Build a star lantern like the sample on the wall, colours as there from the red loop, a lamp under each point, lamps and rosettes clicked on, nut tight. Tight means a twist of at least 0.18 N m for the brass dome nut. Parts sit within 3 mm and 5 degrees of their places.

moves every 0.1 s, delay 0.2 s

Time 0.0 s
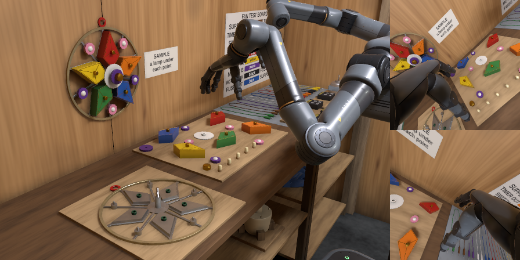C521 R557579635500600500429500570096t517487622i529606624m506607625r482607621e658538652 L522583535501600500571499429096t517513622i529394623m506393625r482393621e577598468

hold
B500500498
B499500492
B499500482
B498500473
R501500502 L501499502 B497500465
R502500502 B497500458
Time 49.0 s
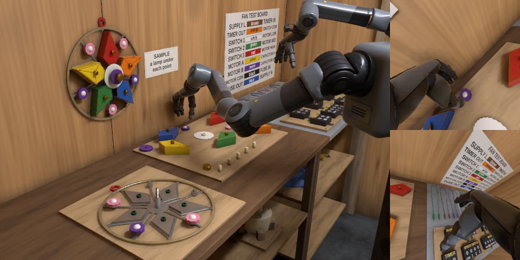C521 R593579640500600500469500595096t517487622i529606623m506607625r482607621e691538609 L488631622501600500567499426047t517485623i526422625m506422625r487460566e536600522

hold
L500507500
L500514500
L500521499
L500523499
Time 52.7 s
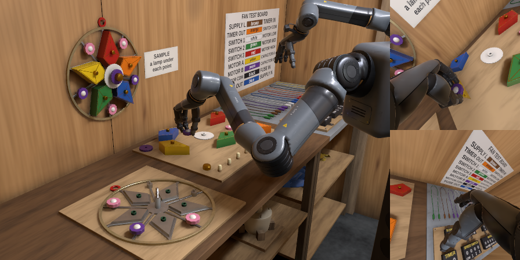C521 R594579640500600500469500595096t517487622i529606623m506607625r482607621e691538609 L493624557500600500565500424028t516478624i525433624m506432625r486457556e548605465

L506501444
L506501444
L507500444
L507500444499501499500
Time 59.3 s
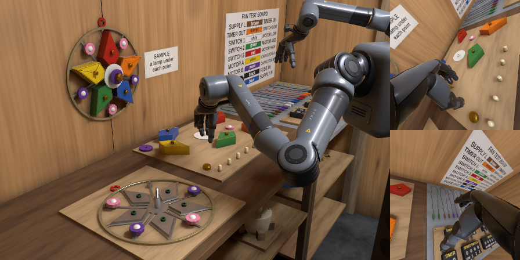C521 R594579640500600500469500595096t517487622i529606623m506607625r482607621e691538609 L511623547501600499522499403047t517485623i526422625m506422624r487460567e559604453

L514499554501511500500
L515499554501511500500
L516500554501511500500
L516500553501511500500e479499544
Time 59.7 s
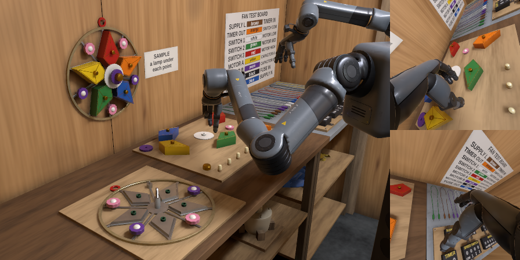C521 R594579640500600500469500595096t517487622i529606623m506607625r482607621e691538609 L518623570501600499506499400047t517485623i526422625m506422624r487460567e545603467

L517499554501511500500
L518499554501511500500
L518500554501511500500
L519503553501510500500
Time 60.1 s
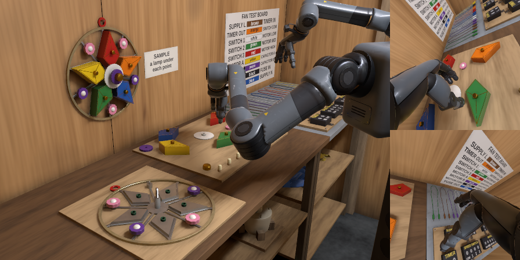C521 R593579640500600500469500595096t517487622i529606623m506607625r482607621e691538609 L525623593501600499489499401047t517485623i526422625m506422624r487460567e536601487

L518509549501510500500
L517514543501510500500
L512517530501507500500
L507517515501504500500
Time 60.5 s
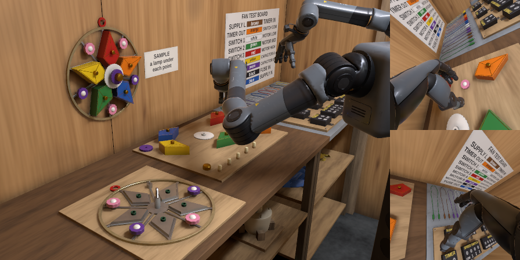C521 R593579640500600500469500595096t517487622i529606623m506607625r482607621e691538609 L532624613500600498476498403047t517485623i526422625m506422624r487460567e533600508

L503512505
hold
hold
hold
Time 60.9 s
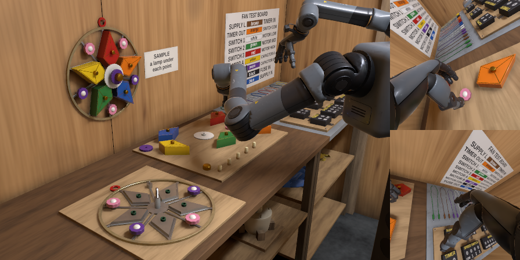C521 R594579640500600500469500595096t517487622i529606623m506607625r482607621e691538609 L537631624500600498467498406047t517485623i526422625m506422624r487460567e535601516

hold
hold
hold
L500506500
L500514500500500499500
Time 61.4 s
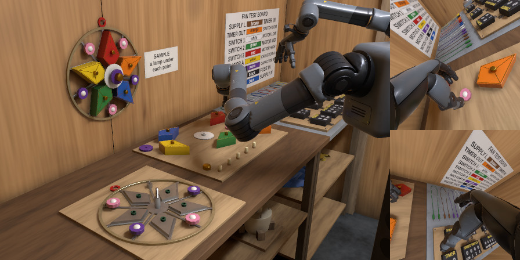C521 R593579640500600500469500595096t517487622i529606623m506607625r482607621e691538609 L537632624500600499467499406047t517485623i526422625m506422624r487460567e536601516

L500521500
L500523500
L500522500
L500517500t500497500i500503500m500502500
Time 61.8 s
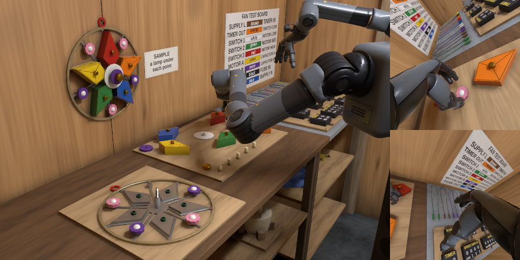C521 R593579640500600500469500595096t517487622i529606623m506607625r482607621e691538609 L537638624501600499467499406047t517485623i526422625m506422624r487460567e537603515

L501510500t500495500i500505500m500504500
hold
L500501500t500496500i500505500m500504500
Lt500496500i500505500m500504501
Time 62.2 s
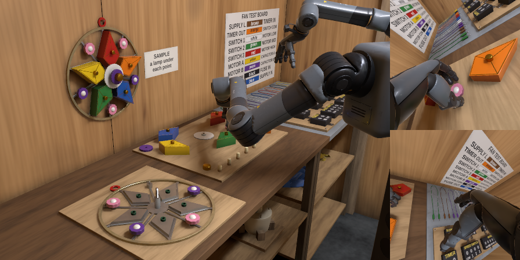C521 R593579640500600500469500595096t517487622i529606623m506607625r482607621e691538609 L537644624501600499467499406041t517482623i526425625m506424624r487460567e538605515

Li500505500m500504501
Lt500496500i499505500m500504500
Lt500496500i499505500m500505500
Lt500501500i499506500m500506500
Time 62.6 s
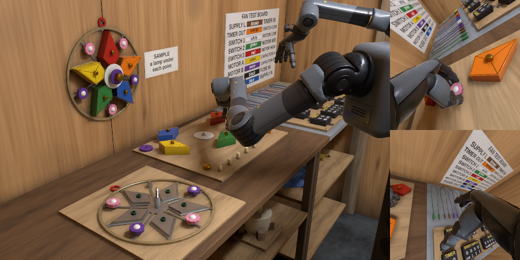C521 R594579640500600500469500595096t517487622i529606623m506607625r482607621e691538609 L537644624501600499467500406032t517478623i526430625m506429625r487460567e538605515

Lt500497499i500502499m500501499
Lt501492499i500503499m500502499r500500498
Lt501487498i500503499m500502499r500500497
Lm500504499
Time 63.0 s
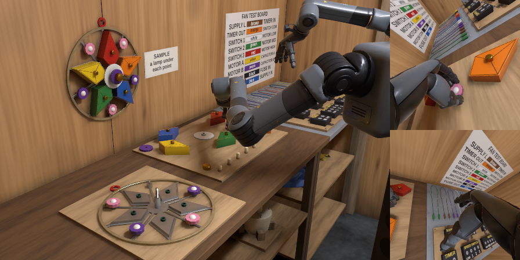C521 R594579640500600500469500595096t517487622i529606623m506607625r482607621e691538609 L537644624501600499467500406030t517479623i525433625m506431625r487460567e538605515

L500499500t501489498i500506499m500506498r500500497
L500488500r500500497
L499475498500499500500r500500497
L496463491501497500500t501491499m500505499r500500497
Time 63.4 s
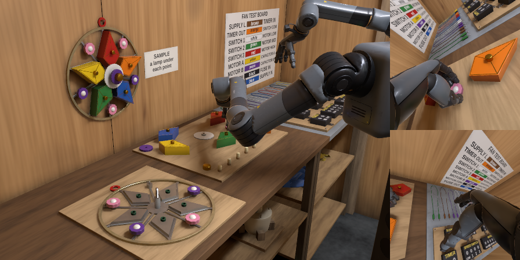C521 R594579640500600500469500595096t517487622i529606623m506607625r482607621e691538609 L537644623501600499467499405028t517477623i525433625m506431625r487460563e538605515

L491459482500495500500t501492499i500504499m500504499r500500497
L484466470500493500500
L478477460500492500500t501490498i500505499m500505499r500499498
L475489453500491500500t501489498e500498458
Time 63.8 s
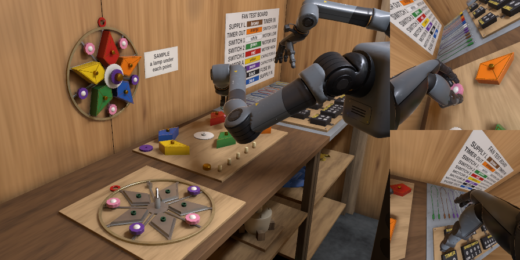C521 R594579640500600500469500595096t517487622i529606623m506607625r482607621e691538609 L534628618501600500473500404029t517477624i525433625m506431625r487460559e535601512

L474496452499491500500m500505498r500499499
L474500451499491500500r500499499
L473500451499491500500i500506498r500499499
L473501451499491499500r500499499
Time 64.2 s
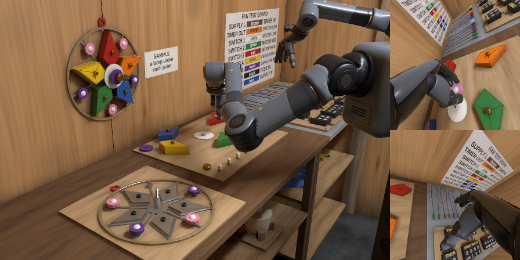C521 R593579640500600500469500595096t517487622i529606623m506607625r482607621e691538609 L522624599501600500486500401028t517477624i525433625m506431625r487459558e534600494

L474501451499491499500
L474501451500491500500
L474501451500490500500
L474501451499490500500
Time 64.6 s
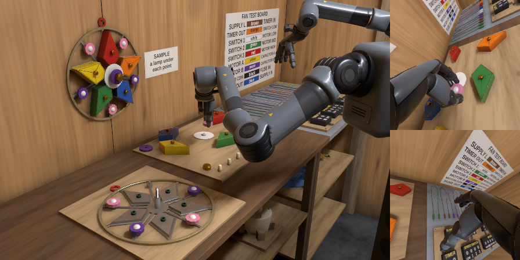C521 R593579640500600500469500595096t517487622i529606623m506607625r482607621e691538609 L512624581501600500497500400028t517477624i525433624m506431624r486458557e538600477

L473501450499491500500
L473502450499491500500
L474502451499491500500
L475501452499491500500
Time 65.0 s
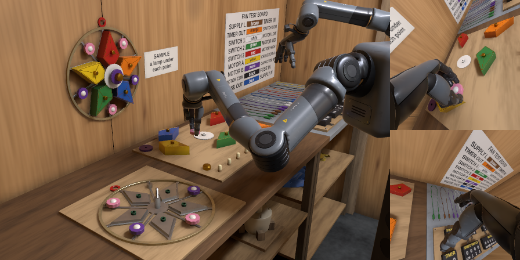C521 R594579640500600500469500595096t517487622i529606623m506607625r482607621e691538609 L498624558501600500513500401028t517477624i525433624m506431624r486458556e545600464

L475500452499490500500t501490498i500504499m500504499
L474500452499490500500t500491498
L474500451500491500500t500492498m500503499
L475501452500491500500t501491498m500504499
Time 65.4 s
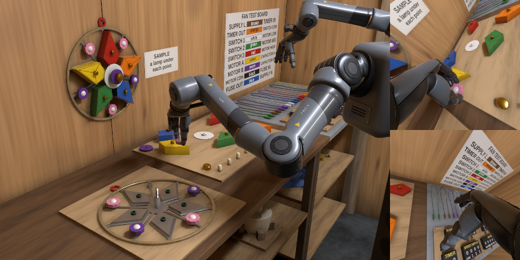C521 R594579640500600500469500595096t517487622i529606623m506607625r482607621e691538609 L486624537501600500527500404028t517477624i525433624m506431625r486458556e552600456

L475501452499491500500t501492498
L475504452499491500500
L476508454500491501500
L479517459500491501500
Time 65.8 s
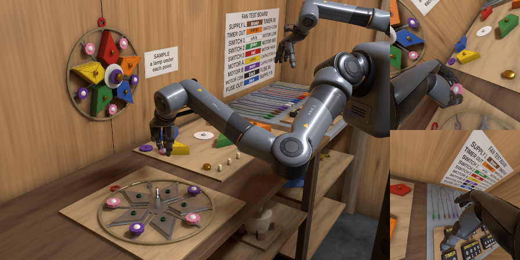C521 R594579640500600500469500595096t517487622i529606623m506607625r482607621e691538609 L474624516501600500540500408029t516477623i525433624m506431625r486458556e555599452

L483524467499492500500i500504500
L489524481499495500500t501490499
L496519493499497500500t501489498i500505499
L499511498m500505498
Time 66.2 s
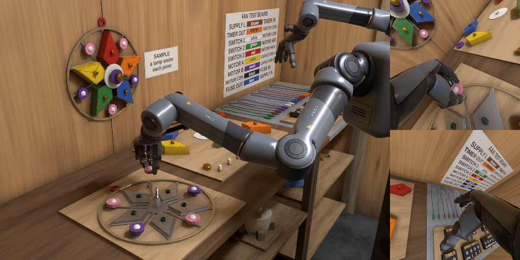C521 R593579640500600500469500595096t517487622i529606623m506607625r482607621e691538609 L465632500501600500551500414029t516477623i525433625m506431625r486458556e557599450

hold
Lt501492499i500504499m500504499
hold
hold
